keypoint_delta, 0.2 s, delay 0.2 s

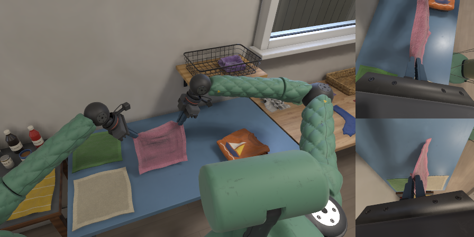R 3 685 806, -39 92 -2, 37 14 -92, 6. L -194 686 725, 51 80 32, 37 14 -92, 4. Base. Camera 1714, -1 64 77, 100 1 0

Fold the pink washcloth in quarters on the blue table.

R481489544494496516496501508 L482489545492499513496498504 B500500500
